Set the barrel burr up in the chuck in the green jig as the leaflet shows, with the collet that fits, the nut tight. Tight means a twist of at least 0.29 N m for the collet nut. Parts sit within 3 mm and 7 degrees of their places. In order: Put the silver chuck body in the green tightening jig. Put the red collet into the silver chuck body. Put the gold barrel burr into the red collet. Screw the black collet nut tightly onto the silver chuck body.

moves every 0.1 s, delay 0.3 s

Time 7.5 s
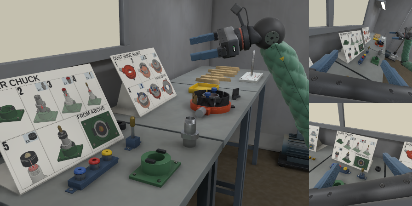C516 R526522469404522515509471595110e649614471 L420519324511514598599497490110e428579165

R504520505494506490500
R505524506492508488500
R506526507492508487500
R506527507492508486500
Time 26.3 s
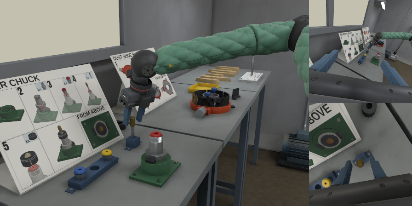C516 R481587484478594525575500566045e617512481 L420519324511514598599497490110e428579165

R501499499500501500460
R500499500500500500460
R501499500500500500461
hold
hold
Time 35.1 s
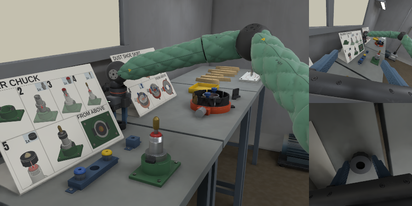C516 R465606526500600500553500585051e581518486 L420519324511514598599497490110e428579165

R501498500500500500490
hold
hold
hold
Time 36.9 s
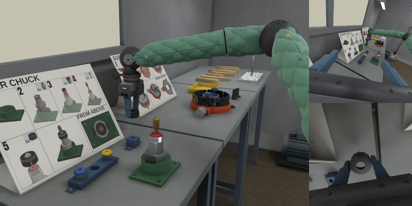C516 R483589518499600500537500593051e605516485 L421519324511514598599497490110e429579165

R506488476499480499500
R505488476500480500500
R505488477500481500500
R506489477500481500500e500503501
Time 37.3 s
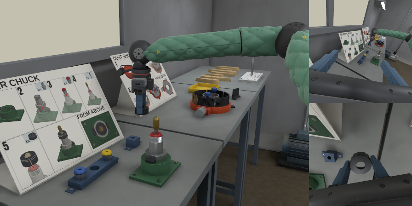C516 R488584509500600500510500600051e612517484 L420519324511514598599497490110e428579165

R505488476500480500500
R505489477500481500500
R505488477500481500500
R505488476500481500500
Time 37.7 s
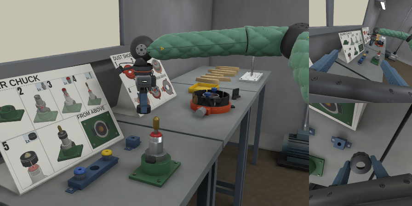C516 R490580499500600500481500598051e616518484 L421519324511514598599497490110e428579165

R505488477500481500500
R505488477500481500500
R505489477499481499500e498500501
R505489477499481499500
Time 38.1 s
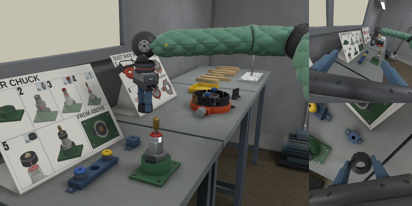C516 R492575489500600501454499589051e619518483 L420519324511514598599497490110e428579165

R505489477500481500500
R505488478500481500500
R505489478500481500500
R505489478500481500500
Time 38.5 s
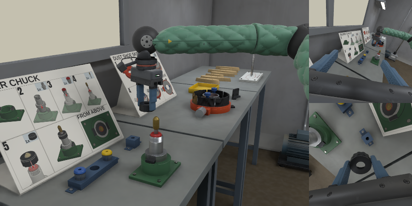C516 R494572481500600500433500574051e620518483 L420519324511514598599497490110e428579165

R505489477500481500500
R505488476500481500500e496498500
R505488477500481500500
R505489478499481500500
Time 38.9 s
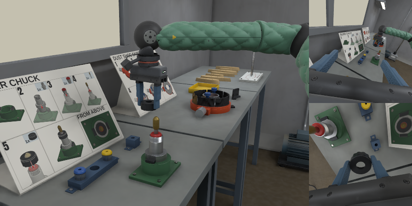C516 R496567470500600501413499549051e622517482 L420519324511514598599497490110e428579165

R505489477499481500500
R505489477500481500500
R505488477500481500500
R505488477500481500500
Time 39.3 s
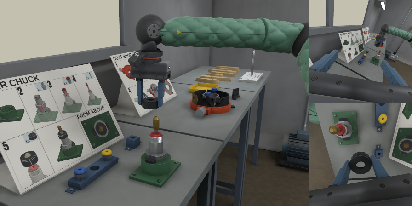C516 R497563461500600500403500523051e622516482 L420519324511514598599497490110e428579165

R505489477500481500500e493496500
R505489478500481500500e493497500
R505489478500481500500e493495499
R506491477500481500500e493494499
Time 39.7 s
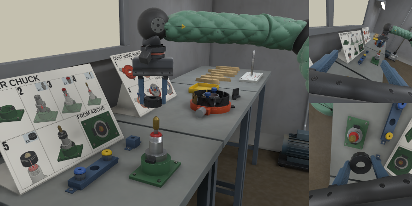C516 R499559452500600501400500498051e622515481 L420519324511514598599497490110e428579165

R505496479500482500500e493495500
R504508485500487500500e494501502
R503517492500493500500
R502513498
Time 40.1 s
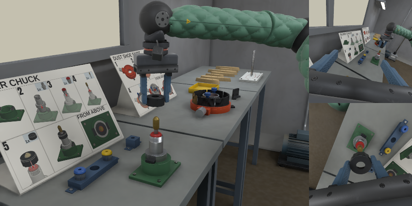C516 R501556442499600501406500467051e620513481 L420519324511514598599497490110e428579165

R501504499
R501499499499500500500
hold
R501498500500500500500
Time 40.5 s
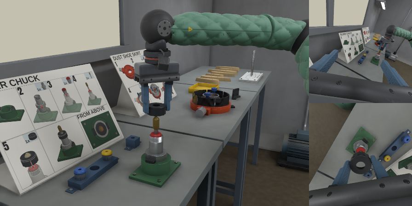C516 R501561440499600501408500461051e620515481 L420519324511514598599497490110e428579165

hold
hold
hold
R501499500
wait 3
R501500500
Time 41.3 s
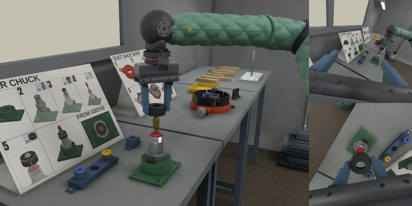C516 R501561440500600500408500461051e620515482 L420519324511514598599497490110e428579165

R501503499
R502510499
R502517500
R501522500
R501522500
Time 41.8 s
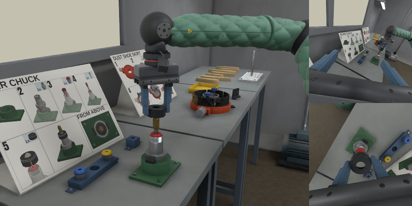C516 R501564440500600500408500461051e620516482 L420519324511514598599497490110e428579165

R501521500
R501518500e495508504
R502514499
R502510499
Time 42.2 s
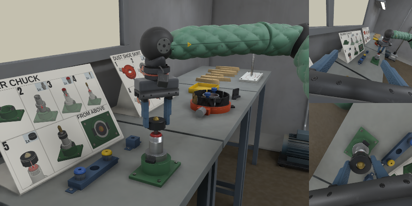C516 R501573440500600500408500461051e620518483 L420519324511514598599497490110e428579165

R501505500
R501501500
hold
hold
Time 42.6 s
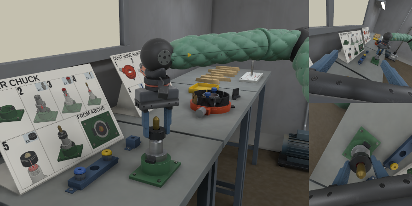C516 R501579440500600500408500461051e620521484 L420519324511514598599497490110e428579165

R501499500500523500500
R501499500500546500500e495492498
R501500500500556500500
R501500500500556500500
R501500500500557500500e496489497
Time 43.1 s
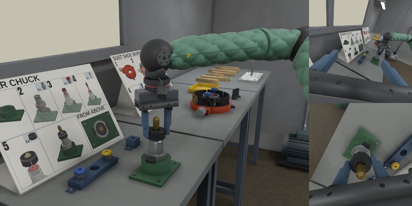C516 R501579439500600501404500472051e619520484 L420519324511514598599497490110e428579165

R501500500500557500500
R502500500500556500500e496489496
R502500500500556500500
R502500500500555500500e495488495
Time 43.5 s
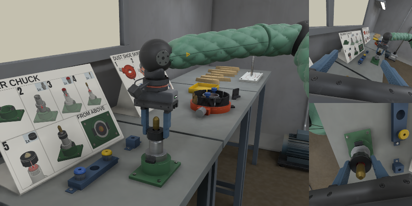C516 R501579440500600500415500553051e619516482 L420519324511514598599497490110e428579165

R502500500500557500500
R502500500500556500500e496487495
R502500500500555499500
R502500499500557499500e495484494
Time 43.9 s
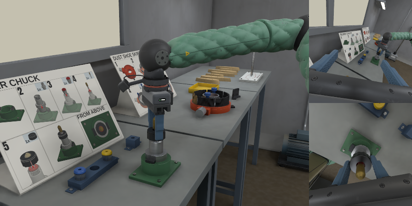C516 R500579440500600500481500598051e620511480 L420519324511514598599497490110e428579165

R502500499500557500500
R502499499500556500500
R502499499500556500500e495481491
R502499499500555500500
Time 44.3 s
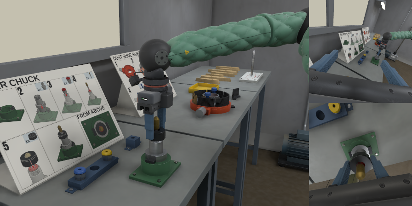C516 R501579440500600500560500580051e620506477 L420519324511514598599497490110e428579165

R502499499500556500500
R502499499500556500500e493477487
R501499499500554500500
R501499499500546500500
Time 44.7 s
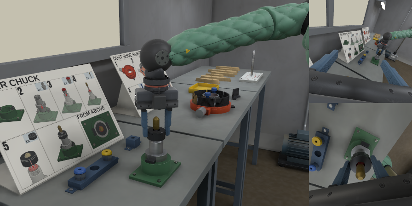C516 R501579440500600500600500510051e620498473 L420519324511514598599497490110e428579165

R501499499500535500500
R501499499500522500500e493490494
R501500499500512500514
R501500499500505500511
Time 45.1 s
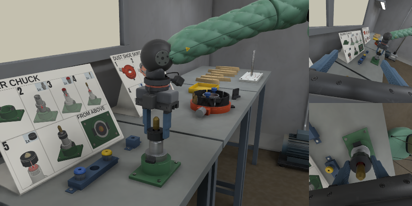C516 R501579440500600500574500433051e620486466 L420519324511514598599497490110e428579165

hold
hold
R501499500500496500500
R501498500500477500500
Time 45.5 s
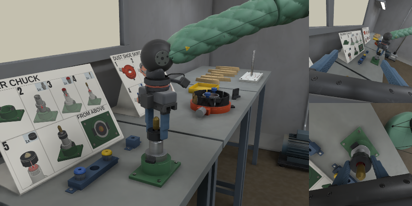C516 R501579440500600500562500422052e619485465 L420519324511514598599497490110e428579165

R501498500500456500500
R501499501499446500500e498528519
R502500501499444500500
R502500500500444500500
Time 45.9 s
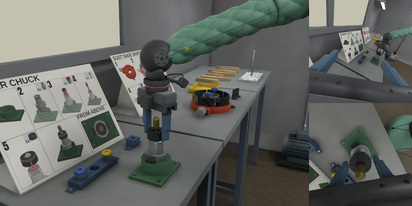C516 R501579440500600500572500430062e619487466 L420519324511514598599497490110e428579165

R501499499500444501500e496520513
R501498499500444501500
R501499500500445500500e494517511
R501499500500444500500
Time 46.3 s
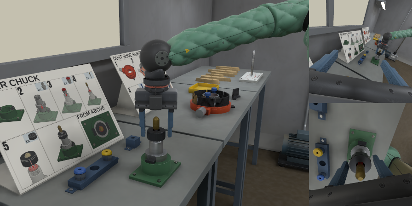C516 R501579440500600500599500515062e620500474 L420519324511514598599497490110e428579165

R501499500500444500500e494515509
R501499500500445500500
R502499500500446500500
R501499500500445500500e495513507
